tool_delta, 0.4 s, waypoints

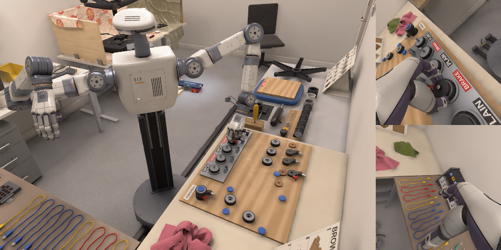R -503 543 788, 0 100 0, 25 0 -97, 96, tips 15 -12 123, 21 106 124, 4 106 125, -13 107 122, -28 104 102. L 196 905 1138, 0 100 0, 59 0 81, 33, tips 15 -24 124, 24 -72 125, 7 -71 125, -10 -43 56, -22 -42 51. Base. Camera 959, -3 58 81, 100 5 0

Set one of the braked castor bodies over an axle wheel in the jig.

R500500500 L500500500500500500505t500504500i500497500m500497500r500500500l501501500 B500500500
